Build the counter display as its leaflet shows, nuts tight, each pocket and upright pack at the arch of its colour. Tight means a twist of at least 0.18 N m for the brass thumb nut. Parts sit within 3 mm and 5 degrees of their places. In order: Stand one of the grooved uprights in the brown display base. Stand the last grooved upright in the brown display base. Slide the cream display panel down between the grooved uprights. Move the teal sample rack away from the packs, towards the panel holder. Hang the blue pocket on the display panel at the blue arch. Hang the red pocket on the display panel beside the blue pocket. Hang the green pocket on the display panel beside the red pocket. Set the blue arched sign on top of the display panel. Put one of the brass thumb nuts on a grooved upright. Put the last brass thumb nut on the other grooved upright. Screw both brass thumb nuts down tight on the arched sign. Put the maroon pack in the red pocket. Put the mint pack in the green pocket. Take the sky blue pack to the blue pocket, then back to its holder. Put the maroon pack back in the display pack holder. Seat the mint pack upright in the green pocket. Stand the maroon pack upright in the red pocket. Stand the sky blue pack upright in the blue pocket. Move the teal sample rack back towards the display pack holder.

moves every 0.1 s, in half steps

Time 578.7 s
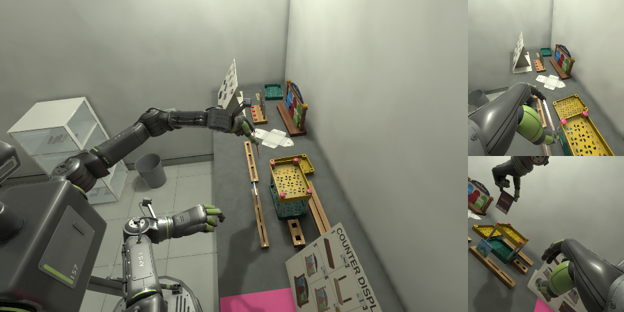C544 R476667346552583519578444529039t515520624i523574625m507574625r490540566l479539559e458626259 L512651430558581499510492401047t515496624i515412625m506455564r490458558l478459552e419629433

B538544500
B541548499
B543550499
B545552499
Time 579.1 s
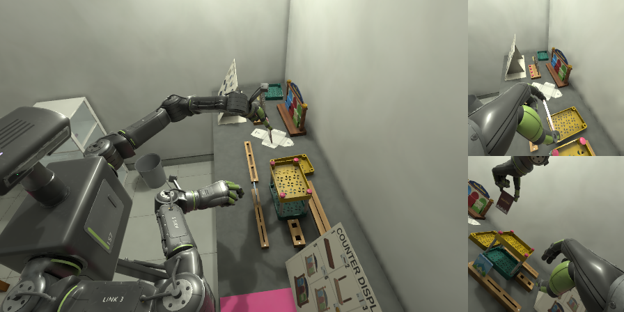C544 R492667368552583519578444529039t515520624i523574625m507574625r490540566l479539559e473626281 L528652452558581499510492401047t515496624i515412625m506455564r490458558l478459552e435629455

B546553499
B546554499
Lt502491500i500508500 B546554500
B546553500
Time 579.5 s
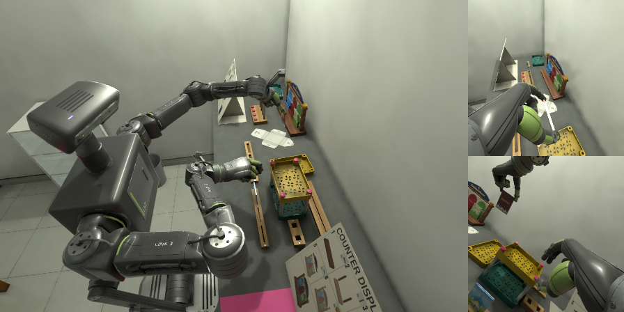C544 R509667394552583519578445529039t515520624i523574625m507574625r490540566l479539559e491626306 L546652477558582499510492401047t515496624i515412625m506455564r490458558l478459552e453629480

B544551499
B542549499
B540547499
Lt499492500 B538544499
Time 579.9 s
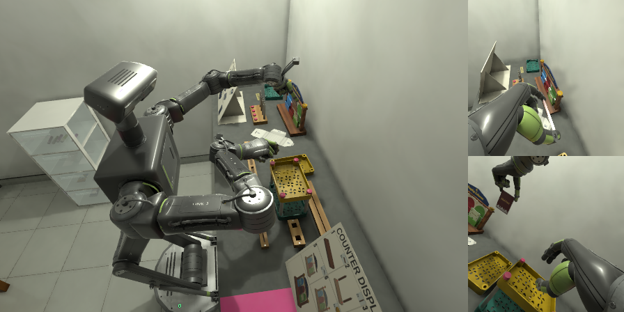C544 R526667417552583519578445529039t515520624i523574625m507574625r490540566l479539559e507626330 L563652501558582499510492401047t517496624i515412625m506455564r490458558l478459552e469629504

B535540499
B531536500
B527532500
B523527500
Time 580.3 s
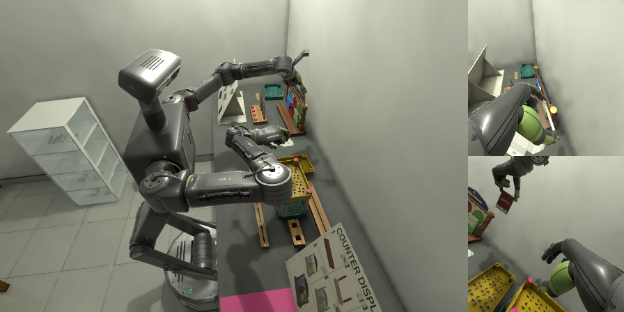C544 R539667435552583519578445529039t515520624i523574625m507574625r490540566l479539559e520626347 L576652518558582498509491401047t516496624i515412625m506455564r490458558l478459552e482629522

B519521499
B514516499
B509511500
hold
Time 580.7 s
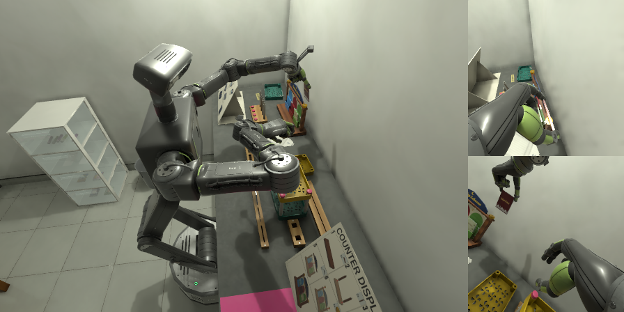C544 R545667443552583519578445528039t515520624i523574625m507574625r490540566l479539559e525626355 L582652526558582498509491401047t516496624i515412625m506455564r490458558l478459552e488629529

hold
hold
hold
hold
